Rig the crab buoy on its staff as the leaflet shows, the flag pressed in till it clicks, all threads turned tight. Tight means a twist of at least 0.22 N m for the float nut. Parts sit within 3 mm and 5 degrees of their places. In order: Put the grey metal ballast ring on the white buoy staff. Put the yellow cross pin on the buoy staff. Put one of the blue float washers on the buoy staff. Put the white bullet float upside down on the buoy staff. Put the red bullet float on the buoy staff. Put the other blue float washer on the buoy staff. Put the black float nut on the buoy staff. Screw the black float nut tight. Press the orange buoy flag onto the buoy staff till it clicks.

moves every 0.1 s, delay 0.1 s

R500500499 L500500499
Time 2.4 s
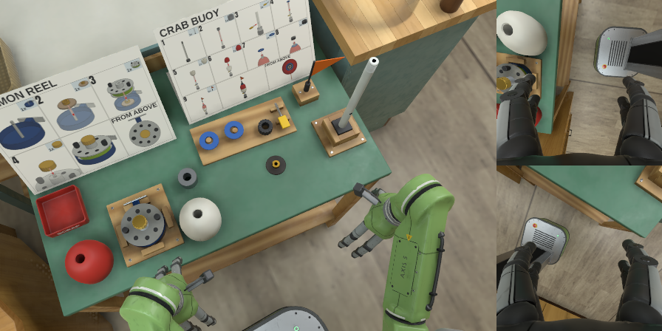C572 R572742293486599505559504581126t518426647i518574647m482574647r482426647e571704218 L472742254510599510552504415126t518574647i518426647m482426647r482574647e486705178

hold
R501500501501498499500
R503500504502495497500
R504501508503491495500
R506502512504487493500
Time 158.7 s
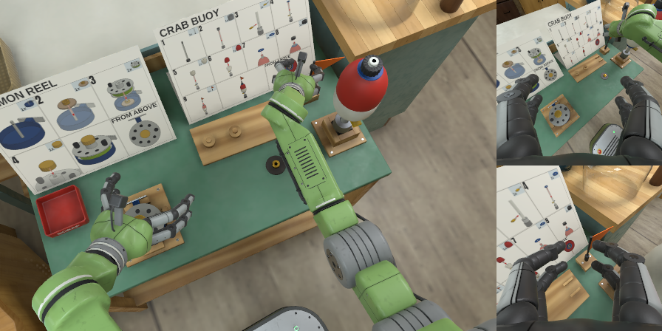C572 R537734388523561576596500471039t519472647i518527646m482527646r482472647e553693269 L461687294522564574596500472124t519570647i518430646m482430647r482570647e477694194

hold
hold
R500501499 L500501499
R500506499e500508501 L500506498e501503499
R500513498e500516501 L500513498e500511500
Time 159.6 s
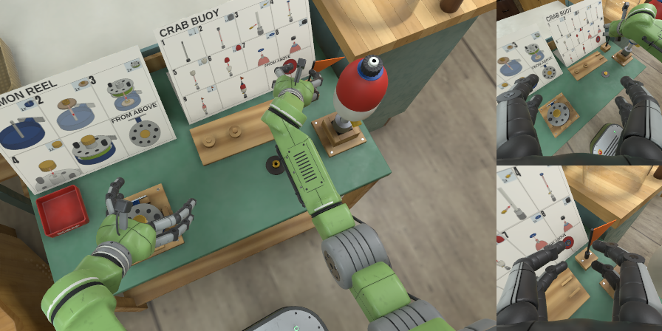C572 R538744388523561576596500471039t519472647i518527646m482527646r482472647e553704269 L461696294522564574596500472124t519570647i518430646m482430647r482570647e477704193

R500526499e499524501 L500527499e500525500
R500522499e500524501 L501522499e499523502
R500522499e500524501 L501522499e499523502
R500523499e499523502 L500523499e499524502
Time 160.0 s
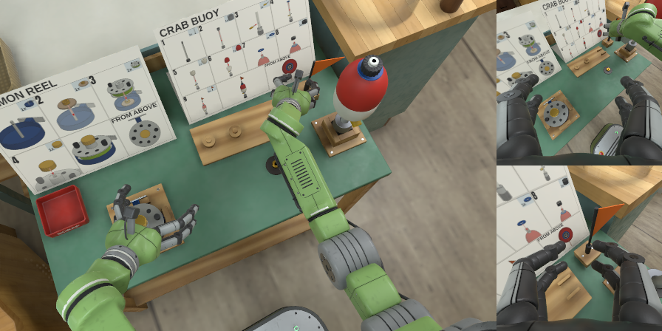C572 R537756388523561576596500471039t519472647i518527646m482527646r482472647e553714269 L461709294522564574596500472124t519570647i518430646m482430647r482570647e477714193

R501523499e500523501 L500523499e499524501
R500522499e500523501 L500523499e500523501
R500520499e500522501 L501520499e499522502
R500514499e499520501 L501515498e498519504
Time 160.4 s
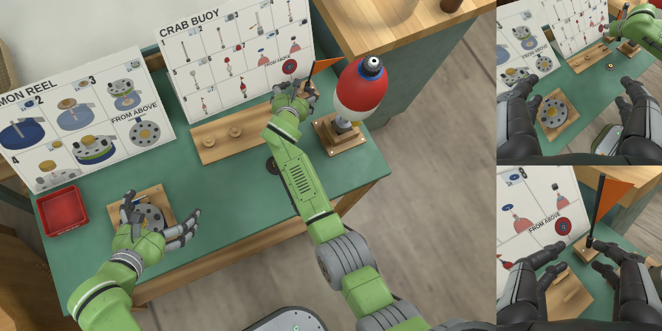C572 R537765388523561576596500471039t519472647i518527646m482527646r482472647e553723269 L461717294522564574596500472124t519570647i518430646m482430647r482570647e477724193

R501506499e500512501 L500507498
hold
L500499499
hold
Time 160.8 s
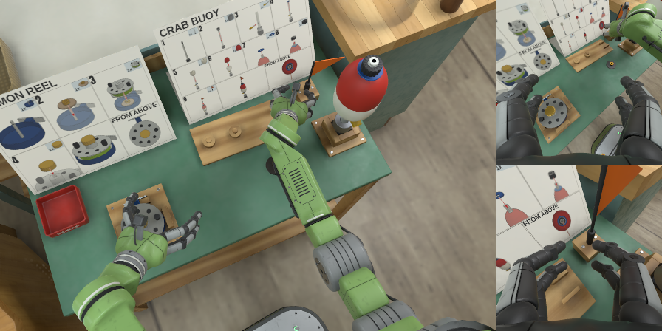C572 R538767388523561576596500471039t519472647i518527646m482527646r482472647e554727269 L461720294522564574596500472124t519570647i518430646m482430647r482570647e477727194

R500500499
R500500499
R508500496
R519501492
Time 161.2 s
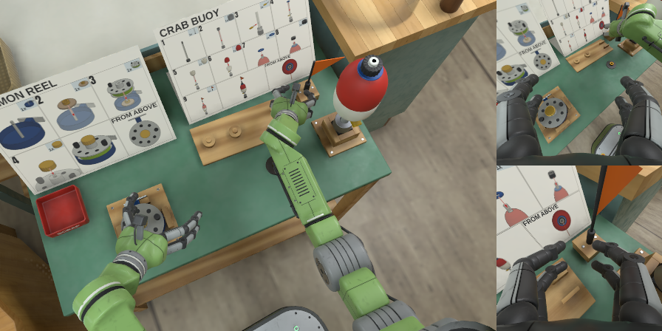C572 R540768387523561576596500471039t519472647i518527646m482527646r482472647e554727268 L461720294522564574596500472124t519570647i518430646m482430647r482570647e477727194

R519501492500501500500
R510499496
hold
hold
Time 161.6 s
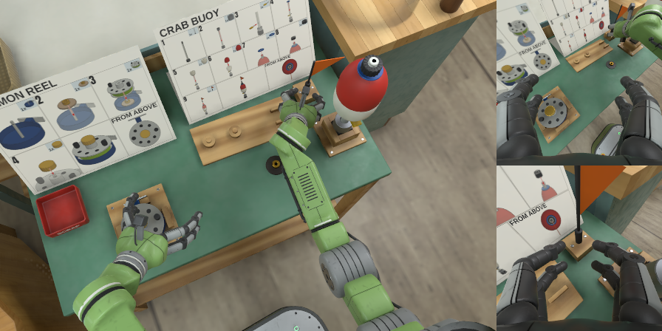C572 R543768386523561575596500471039t519472647i518527646m482527646r482472647e556728266 L461720294522564574596500472124t519570647i518430646m482430647r482570647e477727194

hold
hold
R504502508
R507504517
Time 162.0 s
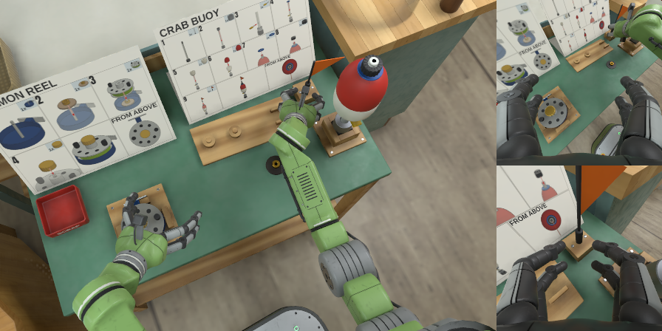C572 R544768387523561575596500471039t519472647i518527646m482527646r482472647e556728267 L461720294522564574596500472124t519570647i518430646m482430647r482570647e477727194

R508505520
R506504518
R505503514
R504501510500499501500
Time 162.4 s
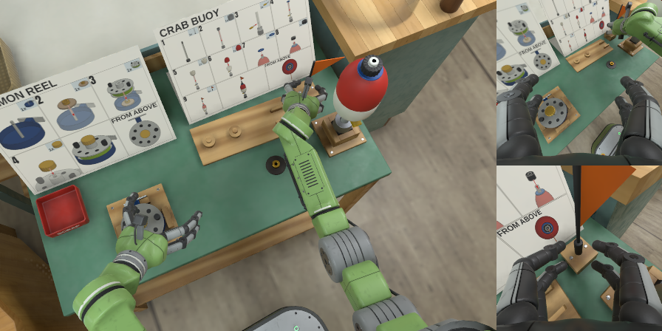C572 R547771395524562575596500470039t519472647i518527646m482527646r482472647e556725274 L461720294522564574596500472124t519570647i518430646m482430647r482570647e477727194

R502501505
hold
hold
hold
Rt500519500i500490502
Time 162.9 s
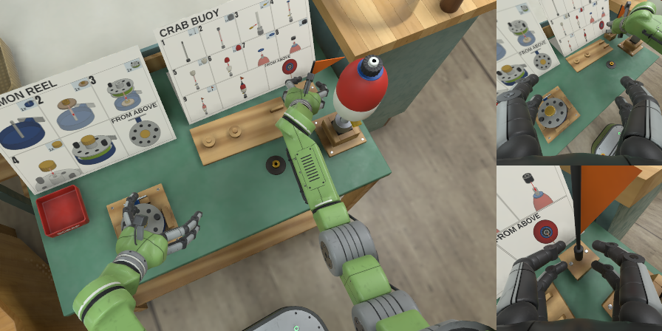C572 R547771396522562575596500471039t519472647i518527646m482527646r482472647e556724276 L461720294522564574596500472124t519570647i518430646m482430647r482570647e477727194

Rt500521499i500488501
Ri500487500
Ri500485497
Rt500504499i500489498
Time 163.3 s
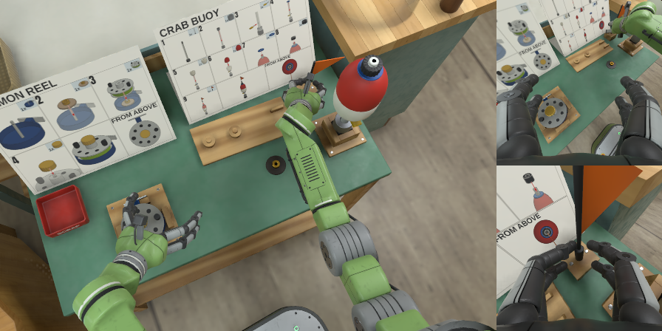C572 R547771396522562575596500471006t519492646i518514647m482527646r482472647e556724276 L461720294522564574596500472124t519570647i518430646m482430647r482570647e477727194

Rt499506499
Rt499507498i500492498
Rt499509497i500489496
Rt500509496i500485494
Rt500510495i500482492
R501499498t501510494i500481491
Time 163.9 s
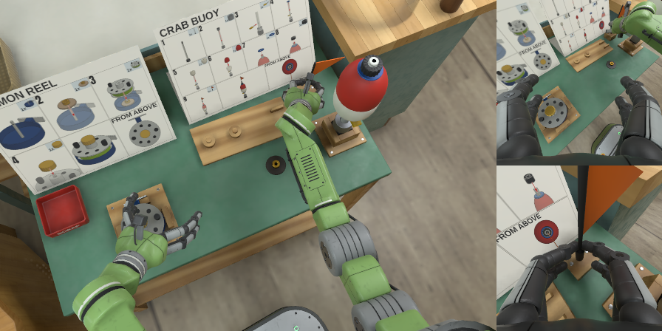C572 R547771396522562575596500471001t518493647i518510647m482527646r482472647e556724276 L461720294522564574596500472124t519570647i518430646m482430647r482570647e477727194

Rt501511493i500480490
R501497498
R500485499
R500471499
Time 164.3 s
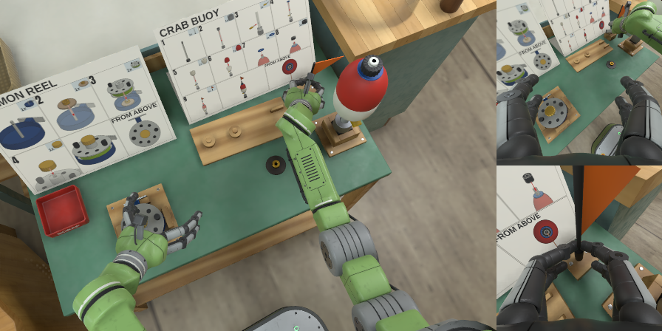C572 R547771396522562575596500471000t519492646i518508646m482527646r482472647e556724275 L461720294522564574596500472124t519570647i518430646m482430647r482570647e477727194

R497458498
R494460493
R487455490
R482451487
